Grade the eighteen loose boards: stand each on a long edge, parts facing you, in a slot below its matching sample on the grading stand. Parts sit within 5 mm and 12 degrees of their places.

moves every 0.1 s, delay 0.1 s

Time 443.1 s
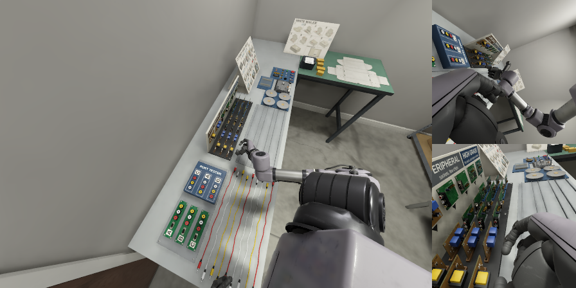C557 R534680360440574529552509585018t516523608i523569610m505543574r489540566l473537559e618620290 L513640209592478532528481406096t515512623i526395624m505394625r484394622l460398603e525622110 E443557

R514484496t500492500i501508500
R503495498t500490504i501510504
hold
hold
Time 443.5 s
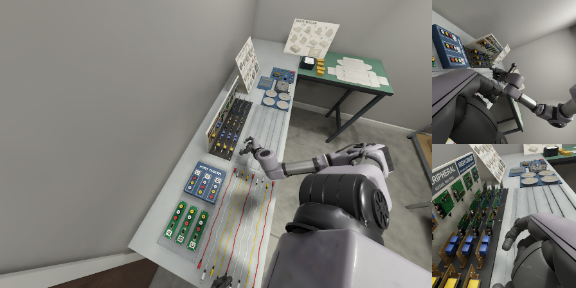C557 R538674359440574530552509585032t516514611i524579612m505543574r489540566l473537559e624603303 L513640209592478532528481406096t515512623i526395624m505394625r484394622l460398603e525622110 E443557

hold
R500500500
hold
hold
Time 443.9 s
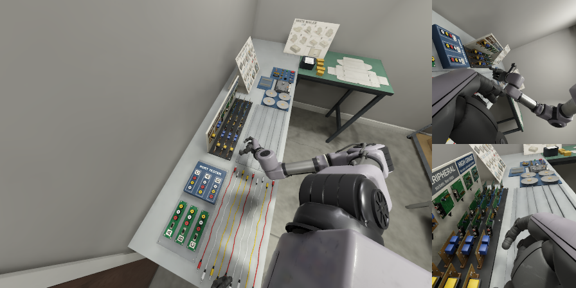C557 R538674359440574530552509585035t516512612i524581614m505543574r489540566l473537559e624603303 L513640209592478532528481406096t515512623i526395624m505394625r484394622l460398603e525622110 E443557

hold
hold
hold
hold
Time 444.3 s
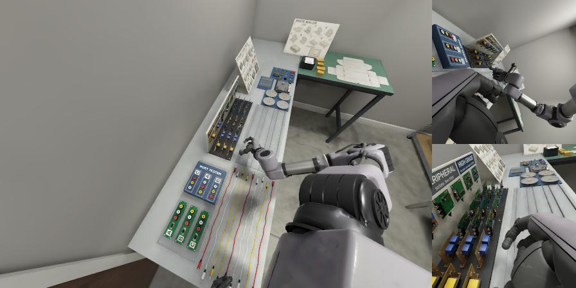C557 R538674359440574530552509585035t516512612i524581614m505543574r489540566l473537559e624603303 L513640209592478532528481406096t515512623i526395624m505394625r484394622l460398603e525622110 E443557

hold
hold
